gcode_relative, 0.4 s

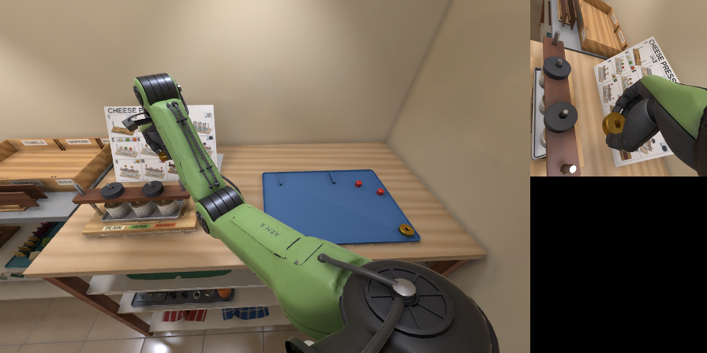R 693 -119 1090, 0 -10 -99, 97 24 -3, 34, tips 16 22 124, 24 71 125, 6 72 125, -11 43 56. Base. Head -38 41. Camera 117 -52 1431, 59 -46 -66, -61 -79 0

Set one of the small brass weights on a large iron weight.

G91 G1 X28.1 Y105.2 Z7.0 A-0.3 B-1.9 C11.8 S18.9
